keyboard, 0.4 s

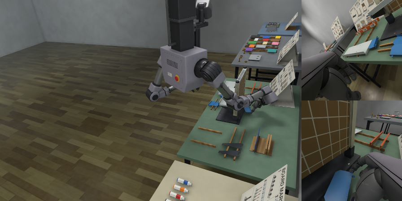R 703 1068 1618, -50 86 10, 22 2 98, 52, tips 15 0 125, 24 88 126, 5 45 63, -12 43 55, -28 40 51. L 308 1009 1925, 17 96 22, -89 24 -39, 24, tips 15 -27 125, 22 -66 125, 5 -66 125, -11 -40 66, -27 -38 59. Base. Camera 1095, -5 49 87, 99 10 0

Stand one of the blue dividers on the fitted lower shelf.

R> d5 r20 w13 i1 e7 j8 x15
